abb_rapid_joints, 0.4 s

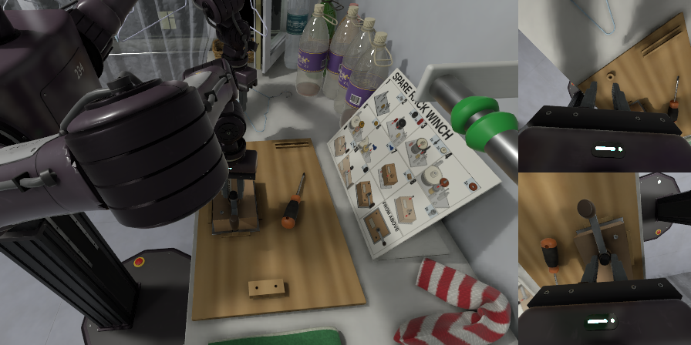R joints 113 17 -111 113 -69 15 105, 388 -22 106, 0 0 -100, -98 18 0, 24. L joints 133 58 -128 121 -79 18 16, 411 271 155, 0 0 -100, 76 -65 0, 28. Torso joints 722. Base. Camera 411 -460 626, 6 69 -72, 100 -9 0
T_ROB_R: MoveAbsJ [113.4,16.9,-110.7,113.1,-68.6,15.3,105.2], vmax, fine, tool0;
T_ROB_R: g_MoveTo 24.0;
T_ROB_L: MoveAbsJ [133.4,58.0,-128.3,120.5,-79.0,18.3,16.4], vmax, fine, tool0;
T_ROB_L: g_MoveTo 27.7;
Set_torso [721.9];
Set_base [0.0,0.0,0.0];

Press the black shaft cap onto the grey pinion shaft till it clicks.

T_ROB_R: MoveAbsJ [114.3,17.3,-109.8,113.4,-69.4,16.4,105.2], vmax, fine, tool0;
